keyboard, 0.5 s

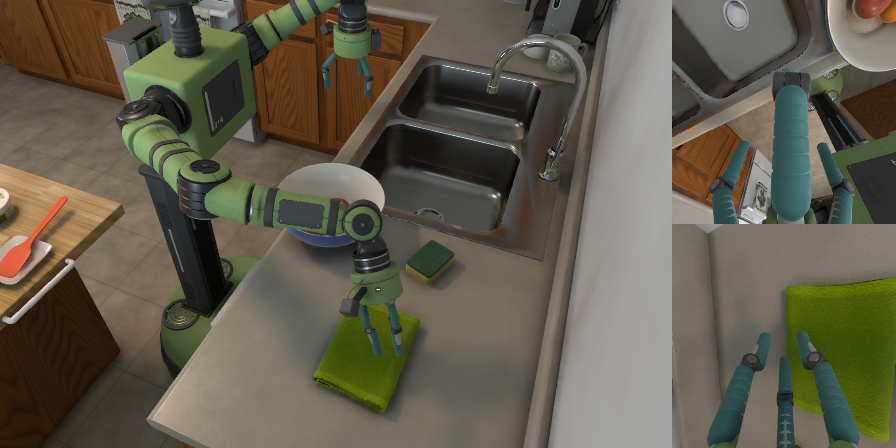R 92 791 501, 22 81 -54, -98 19 -10, 35. L 34 635 1114, 0 100 0, -40 0 -92, 102. Camera 873, 0 70 71, 100 1 0

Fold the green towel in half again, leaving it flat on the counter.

R> d7 r1 w14 e5 j1 z2
